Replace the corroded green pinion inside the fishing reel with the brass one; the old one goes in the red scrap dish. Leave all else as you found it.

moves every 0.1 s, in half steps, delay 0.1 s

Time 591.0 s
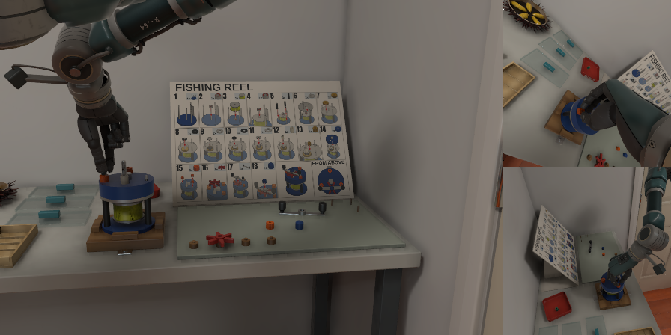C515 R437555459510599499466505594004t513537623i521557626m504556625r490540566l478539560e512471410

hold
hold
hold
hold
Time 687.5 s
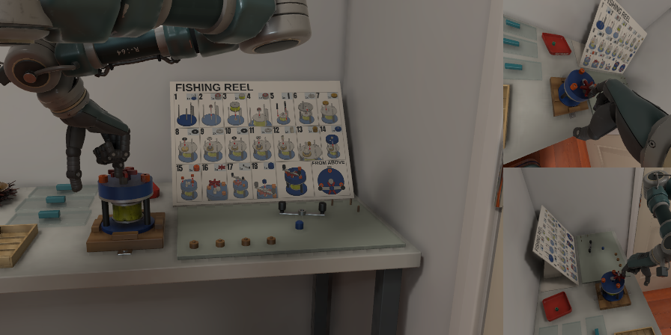C515 R438555444500600500549500587048t515503625i514589626m507544574r490540566l479539559e506491417

R488500540e493490508
R506500539
R521500532i501502500
R536500519i500503500
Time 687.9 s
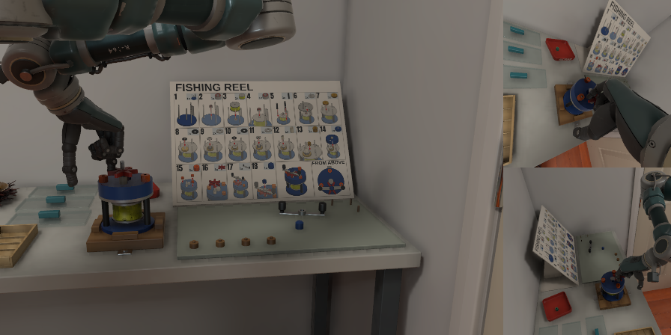C515 R437555452500600500549500587047t515503625i515587626m507544574r490540566l479539559e505489418

R542498504i500504500
R538498485
R531498471i499503499
R516500459i499501499
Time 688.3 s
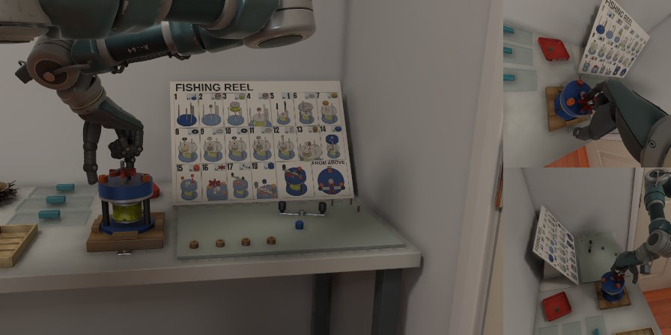C515 R445555452500600500549500587049t515503624i516591626m507544574r490540566l479539559e512489411

R501500455
R482500458i499498500
R468500468
R457500483i500497501
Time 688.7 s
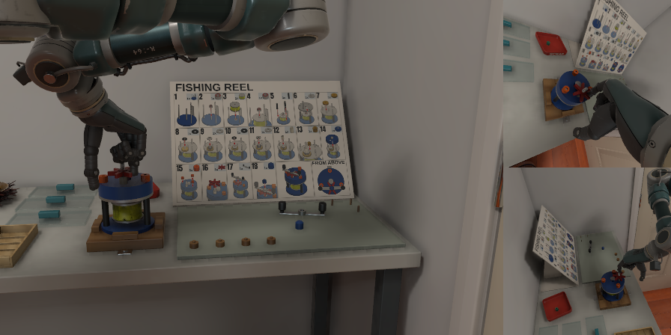C515 R445555445500600500549500587050t515503625i514593625m507544574r490540566l479539559e512490412

R455500499i501497501
R461500517i501497501
R470500531
R486498540
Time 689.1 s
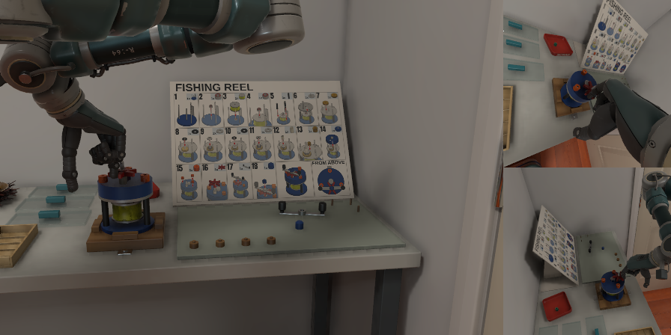C515 R437556446500600500549500587048t515503625i514588626m506544574r490540566l479539559e505491418

R503498540
R521498532i501502500
R534498522i501503499
R541498506i500504499
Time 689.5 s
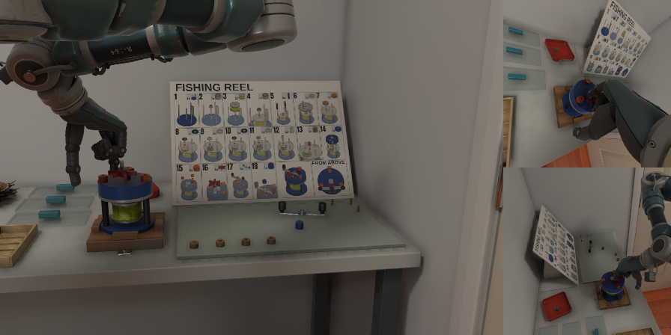C515 R438556453500600500549500587048t515503625i516588626m507544574r490540566l479539559e507490416

R541500489
R531500471
R520500461i499501500
R503498456e511494489
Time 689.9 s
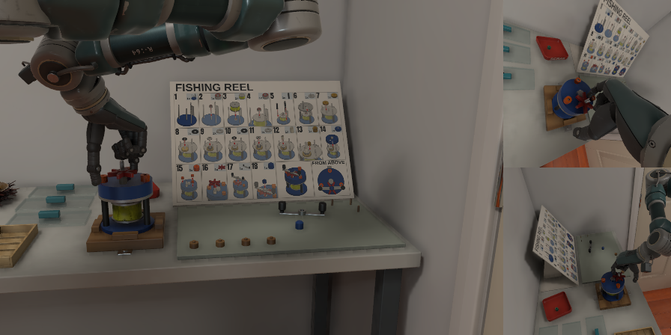C515 R446555451500600500549500587050t515503624i516592625m506544574r490540566l479539559e513490410

R486500455i499499500
R469498466i499498500
R459500479i500497500
R455498499i500497500
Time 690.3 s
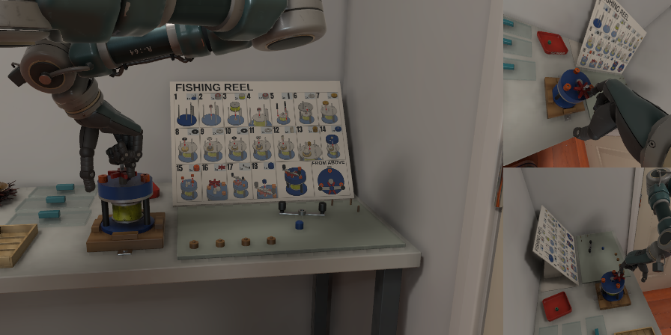C515 R443555444500600501549500587050t515503625i514593625m507544574r490540566l479539559e510490414

R458498513i501497501
R469498529
R482500538
R503500540
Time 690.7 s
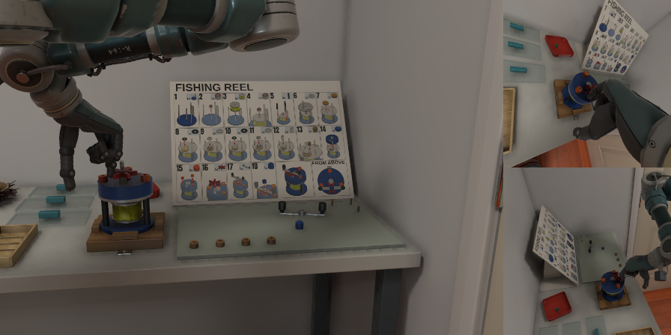C515 R436556447500600500549500587048t515503625i515588626m507544574r490540566l479539559e504490419

R516498535
R515498521i501503499
R506498507i500503499
Ri500503499
